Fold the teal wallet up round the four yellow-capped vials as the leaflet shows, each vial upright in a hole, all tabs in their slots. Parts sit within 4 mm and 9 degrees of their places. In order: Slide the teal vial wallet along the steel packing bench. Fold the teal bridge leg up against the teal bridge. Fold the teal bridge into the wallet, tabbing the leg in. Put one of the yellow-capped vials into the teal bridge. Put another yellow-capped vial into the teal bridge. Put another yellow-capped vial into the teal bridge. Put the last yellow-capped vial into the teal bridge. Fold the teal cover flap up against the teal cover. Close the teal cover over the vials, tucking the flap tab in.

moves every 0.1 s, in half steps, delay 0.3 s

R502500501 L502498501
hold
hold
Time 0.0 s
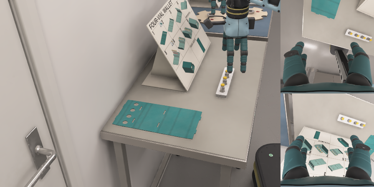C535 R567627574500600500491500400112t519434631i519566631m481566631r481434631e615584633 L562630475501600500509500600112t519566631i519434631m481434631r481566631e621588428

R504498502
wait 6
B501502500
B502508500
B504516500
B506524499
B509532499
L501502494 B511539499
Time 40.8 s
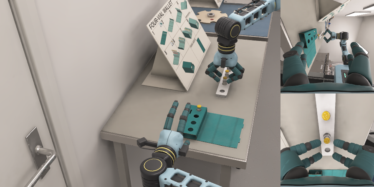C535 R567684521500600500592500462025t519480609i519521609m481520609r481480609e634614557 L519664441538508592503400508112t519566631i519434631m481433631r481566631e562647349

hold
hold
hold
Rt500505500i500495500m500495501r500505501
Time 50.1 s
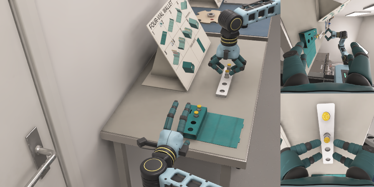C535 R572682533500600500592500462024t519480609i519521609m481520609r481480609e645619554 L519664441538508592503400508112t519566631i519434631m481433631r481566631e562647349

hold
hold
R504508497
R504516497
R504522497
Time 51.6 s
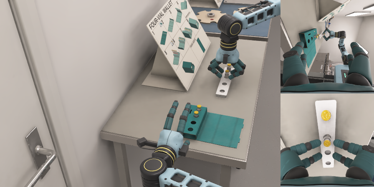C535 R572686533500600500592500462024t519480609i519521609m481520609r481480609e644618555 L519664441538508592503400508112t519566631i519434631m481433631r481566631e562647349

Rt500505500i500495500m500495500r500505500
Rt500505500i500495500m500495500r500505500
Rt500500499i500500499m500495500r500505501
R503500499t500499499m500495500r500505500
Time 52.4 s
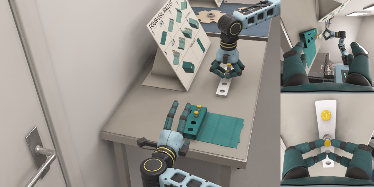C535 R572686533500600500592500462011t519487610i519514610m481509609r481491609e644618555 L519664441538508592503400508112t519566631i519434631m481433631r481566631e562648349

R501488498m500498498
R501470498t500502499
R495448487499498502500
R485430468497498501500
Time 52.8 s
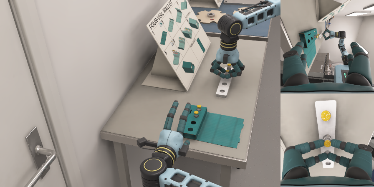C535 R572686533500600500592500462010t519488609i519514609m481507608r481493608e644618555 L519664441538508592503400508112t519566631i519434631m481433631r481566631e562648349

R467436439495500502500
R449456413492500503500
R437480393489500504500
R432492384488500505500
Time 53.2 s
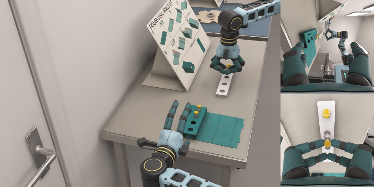C535 R571680531499600499593500462010t519488609i519514609m481507608r481493608e644618555 L519664441538508592503400508112t519566631i519434631m481433631r481566631e562648349

R432496380487500505500e374448494
R432496380487500505500
R431496381488500505500
R431496381488500507500
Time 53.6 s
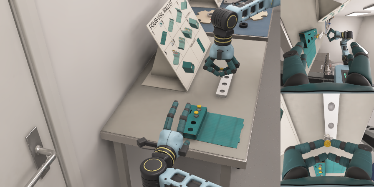C535 R561674516498600495592500462010t519488609i519514609m481507608r481493608e628612557 L519664441538508592503400508112t519566631i519434631m481433631r481566631e562647349

R432496380488500507500
R430496379486500506500e387472444
R432496380486500506500e393478436
R433496382486500506500e402484432
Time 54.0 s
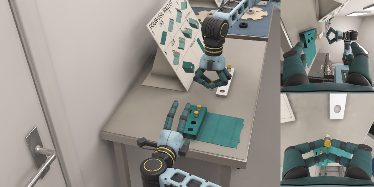C535 R549674496496599489593500462010t519488609i519514609m481507608r481493608e606603554 L519664441538508592503400508112t519566631i519434631m481433631r481566631e562647349

R440504395488500507500
R449516413490500506500
R466528438493500505500
R482534464
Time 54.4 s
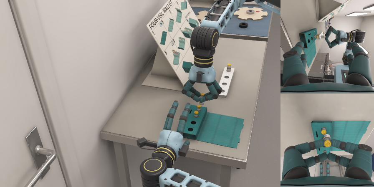C535 R537673476493598482593499462010t519488609i519514609m481507608r481493608e587599544 L519664440538508592503400508112t519566631i519434631m481433631r481566631e562648349

R494530486
R500520496
hold
hold
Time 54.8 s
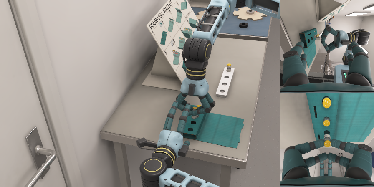C535 R530677464491597479593500462010t519488609i519514609m481507608r481493608e578601536 L519664440538508592503400508112t519566631i519434631m481433631r481566631e562647348

hold
hold
hold
R502498501
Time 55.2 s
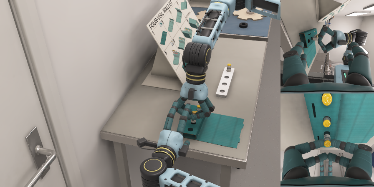C535 R530680463491597478593500462010t519488609i519514609m481507608r481493608e577602535 L519664440538508592503400508112t519566631i519434631m481433631r481566631e562648348

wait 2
R501498503
R500500504
R502504505
R504508506
R505510507
R504510504
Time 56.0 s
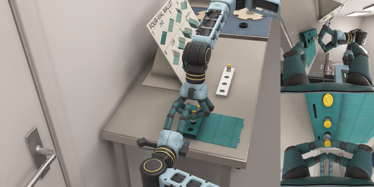C535 R530679464490597478593500462010t519488609i519514609m481507608r481493608e577602535 L519664440538508592503400508112t519566631i519434631m481433631r481566631e562648348

R502512501506500496500
R500514496514500494500
R500518491523500489500
R499520488528500489500e454490439
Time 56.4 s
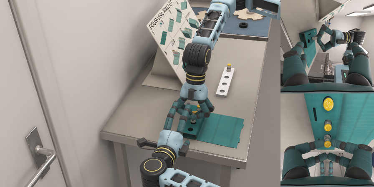C535 R530681465490597478593500462010t519488609i519514609m481507608r481493608e578603536 L519664440538508592503400508112t519566631i519434631m481433631r481566631e562648348

R500522491529500490500
R499518493526500493500
R499512497516500495500
R501506498t500501500
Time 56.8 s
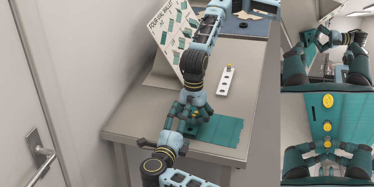C535 R530685464497599490593500462010t519488609i519514609m481507608r481493608e573602530 L519664440538508592503400508112t519566631i519434631m481433631r481566631e562647349

R502502501503500499500i500499500m500499500r500501500
Rt500499500i500501500m500501500r500499500
Rt500497500i500503500m500503500r500496500
Rt500495500i500505500m500506500r500494500
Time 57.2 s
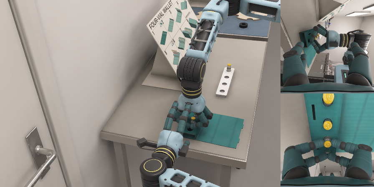C535 R529687464500600499593500462010t519488609i519514609m481507608r481493608e568602523 L519664440538508592503400508112t519566631i519434631m481433631r481566631e562647349

Rt500491500i500508500m500511501r500488501
Rt500495500i500504500m500510501
hold
Rm500504500
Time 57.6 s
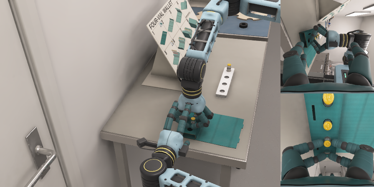C535 R529687464500600500593500462018t519484609i519517609m481511608r481489608e568602523 L519664440538508592503400508112t519566631i519434631m481433631r481566631e562647349

hold
hold
R503478499
R505460503
R517456524
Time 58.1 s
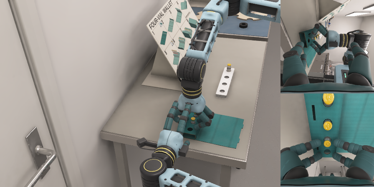C535 R529687464500600500593500462025t519480609i519521609m481520609r481480609e568602523 L519664440538508592503400508112t519566631i519434631m481433631r481566631e562647349

R532468552
R547482581e555486569
R558492600e573492583
R566496611501502498500e586498587
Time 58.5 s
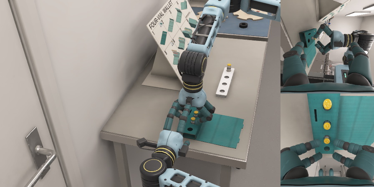C535 R531681466499600500593500462025t519480609i519521609m481520609r481480609e570600525 L519664440538508592503400508112t519566631i519434631m481433631r481566631e562647349

R569498614e598508586
R569498614
R569500614501500498500e620536577
R569500614e631546569
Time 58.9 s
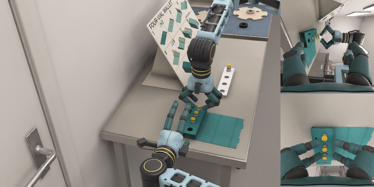C535 R540680482499600499592501462025t519480609i519521609m481520609r481480609e581598538 L519664440538508592503400508112t519566631i519434631m481433631r481566631e562647349

R570500617
R570500615
R570500615
R569500614
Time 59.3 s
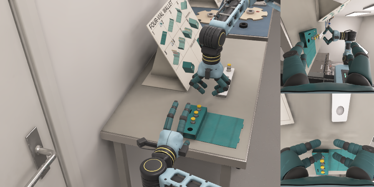C535 R551680501499600499592500462025t519480609i519521609m481520609r481480609e601603552 L519664440538508592503400508112t519566631i519434631m481433631r481566631e562647349

R569500614
R568500611
R565498608
R559498598
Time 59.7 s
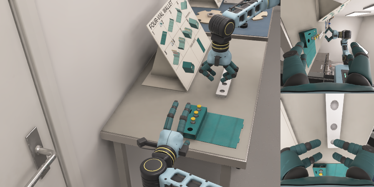C535 R562680521499600499592500462025t519480609i519521609m481520609r481480609e626612557 L519664441538508592503400508112t519566631i519434631m481433631r481566631e562647349

R551500583
R535510560
R524518537
R514516518
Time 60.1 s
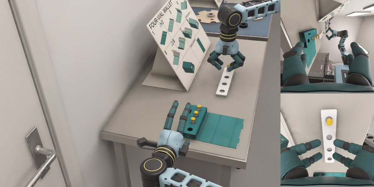C535 R572679538499600499592500462025t519480609i519521609m481520609r481480609e646618554 L519664441538508592503400508112t519566631i519434631m481433631r481566631e562647349

hold
hold
hold
R501498498
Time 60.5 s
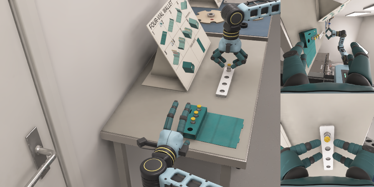C535 R576682545500600499592500462025t519480609i519521609m481520609r481480609e652619552 L519664441538508592503400508112t519566631i519434631m481433631r481566631e562647349

hold
hold
hold
R500498496
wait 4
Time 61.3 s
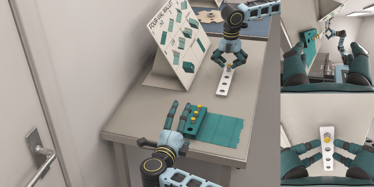C535 R576682545500600500592500462025t519480609i519521609m481520609r481480609e652619552 L519664441538508592503400508112t519566631i519434631m481433631r481566631e562647349

R503506499
R503516499
R503522499
R503522499
R503514499
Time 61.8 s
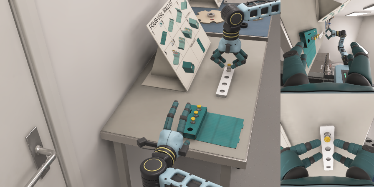C535 R576682544500600500592500462025t519480609i519521609m481520609r481480609e652619552 L519664441538508592503400508112t519566631i519434631m481433631r481566631e562647349

R501508498
hold
hold
hold
